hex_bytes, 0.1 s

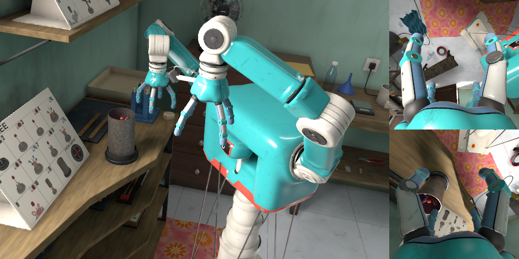R -78 599 1219, 1 100 0, -15 0 -99, 112, tips 0 -63 123, 63 0 124, 0 63 123, -62 0 123. L 70 419 759, 0 100 0, -52 0 86, 126, tips 0 73 123, 73 0 123, 0 -73 123, -73 0 123. Base. Camera 1679, 5 49 87, 99 -10 0

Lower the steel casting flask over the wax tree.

done
